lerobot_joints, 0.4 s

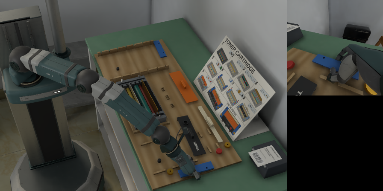R joints -42 80 39 17 56, 651 575 19, -11 58 -81, 99 -1 -13, 18, tips 17 25 106, 17 71 107, 6 45 63. Torso joints 673. Base. Camera 1454 60 1386, -67 23 -71, 33 94 0
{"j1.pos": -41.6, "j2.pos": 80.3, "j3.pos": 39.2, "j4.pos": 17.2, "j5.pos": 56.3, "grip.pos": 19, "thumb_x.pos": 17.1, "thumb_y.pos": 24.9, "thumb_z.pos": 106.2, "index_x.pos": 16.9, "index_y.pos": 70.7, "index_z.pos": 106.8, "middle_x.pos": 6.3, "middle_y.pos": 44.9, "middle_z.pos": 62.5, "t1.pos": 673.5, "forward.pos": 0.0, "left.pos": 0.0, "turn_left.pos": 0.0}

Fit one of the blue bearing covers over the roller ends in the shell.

{"j1.pos": -42.9, "j2.pos": 63.6, "j3.pos": 67.7, "j4.pos": 6.4, "j5.pos": 57.9, "grip.pos": 3, "thumb_x.pos": 17.7, "thumb_y.pos": 33.1, "thumb_z.pos": 103.2, "index_x.pos": 18.0, "index_y.pos": 63.2, "index_z.pos": 104.3, "middle_x.pos": 6.3, "middle_y.pos": 45.0, "middle_z.pos": 62.1, "t1.pos": 673.6, "forward.pos": -0.2, "left.pos": 0.0, "turn_left.pos": 0.0}
